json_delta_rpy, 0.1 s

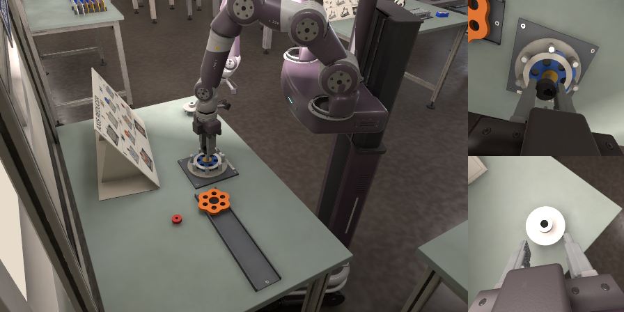R 439 -288 75, 55 -15 -83, -25 -97 1, 55. L 420 89 92, 1 0 -100, 52 -85 0, 31. Base. Camera 424 1050 804, -8 -79 -61, -100 8 2

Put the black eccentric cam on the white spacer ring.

{"left": {"position": {"x": 0.1, "y": 0.3, "z": -7.5}, "grip": 0.00}}
